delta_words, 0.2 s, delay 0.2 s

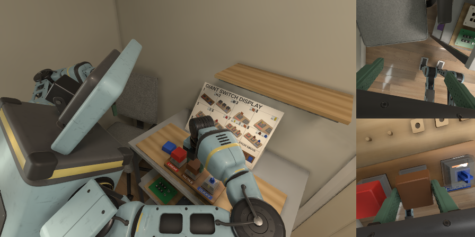R 97 567 433, 0 100 0, 73 0 -68, 55. L -362 536 772, 0 100 0, 74 0 -67, 110. Base. Camera 658, 3 60 80, 100 -5 0

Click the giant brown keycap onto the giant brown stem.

R right 0 open 13 L right 0 B500500500
